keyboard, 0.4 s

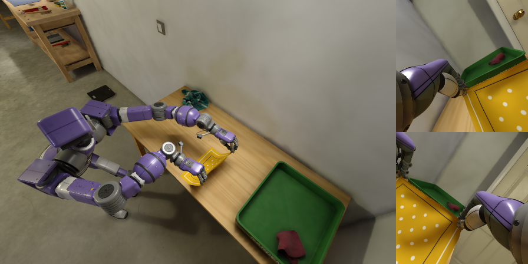R 55 818 355, 47 84 -27, 73 -54 -42, 0, tips 15 41 125, 21 51 126, 4 48 125, -13 47 122. L 213 819 518, 46 84 -27, -73 54 43, 0, tips 13 -42 125, 21 -52 126, 4 -51 125, -12 -47 121. Base. Camera 1778, 3 79 61, 100 -3 0

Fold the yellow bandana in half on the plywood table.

R> d6 f29 s5 i2 j3 L> d5 f29 s5 i2 j3
